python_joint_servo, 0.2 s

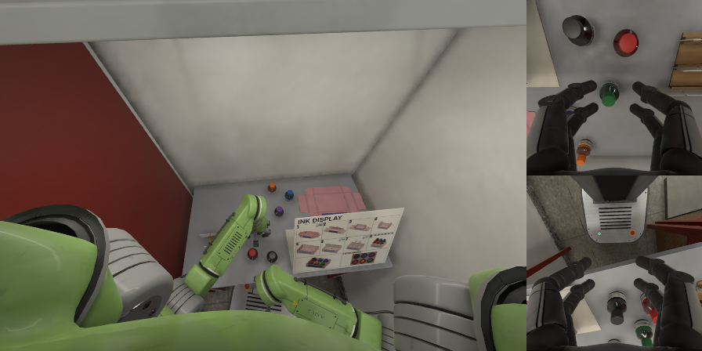R joints -75 -47 37 104 142 115 127, 130 -12 77, 0 0 -100, 1 100 0, 60, tips 18 -38 147, 18 37 147, -18 37 147, -18 -38 147. L joints -27 -42 58 83 138 122 86, 325 72 113, 1 0 -100, -20 98 -1, 48, tips 18 32 146, 18 -32 147, -18 -32 147, -18 32 147. Torso joints 843. Base. Camera 99 10 878, 56 7 -82, 13 -99 0
right.servo_j([-1.303, -0.817, 0.646, 1.815, 2.472, 2.012, 2.215])
right.gripper.move(0.060)
right.move_thumb(0.018, -0.038, 0.147)
right.move_index(0.018, 0.037, 0.147)
right.move_middle(-0.018, 0.037, 0.147)
right.move_ring(-0.018, -0.038, 0.147)
left.servo_j([-0.471, -0.739, 1.019, 1.445, 2.408, 2.131, 1.504])
left.gripper.move(0.048)
left.move_thumb(0.018, 0.032, 0.146)
left.move_index(0.018, -0.032, 0.147)
left.move_middle(-0.018, -0.032, 0.147)
left.move_ring(-0.018, 0.032, 0.147)
torso.move(0.843)
base.move(0.000, 0.000, 0.000)

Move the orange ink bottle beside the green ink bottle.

right.servo_j([-1.304, -0.817, 0.646, 1.814, 2.472, 2.013, 2.214])
right.move_index(0.018, 0.038, 0.147)
right.move_middle(-0.018, 0.038, 0.147)
left.servo_j([-0.413, -0.481, 0.982, 1.225, 2.404, 2.133, 1.444])
left.move_middle(-0.018, -0.031, 0.147)
